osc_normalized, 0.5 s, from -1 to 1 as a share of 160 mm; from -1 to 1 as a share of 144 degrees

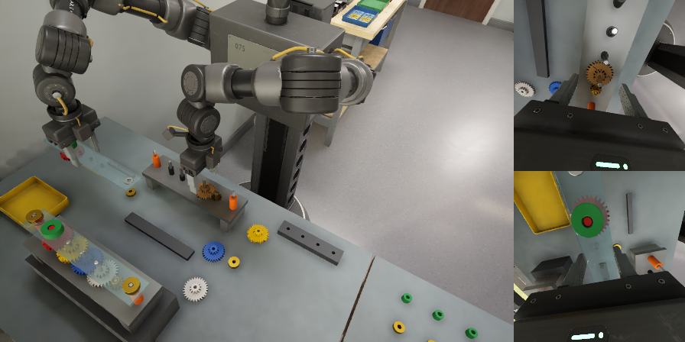R 588 -230 164, 0 0 -100, -100 -2 0, 49. L 445 39 118, 0 1 -100, -100 -2 0, 74. Base. Camera 880 427 774, -60 -32 -73, -53 84 7

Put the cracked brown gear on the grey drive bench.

[0.000, 0.000, 0.000, 0.000, 0.000, 0.000, 0.29, -0.009, -0.004, -0.224, 0.000, 0.000, 0.000, -0.34, 0.000, 0.000, 0.000]
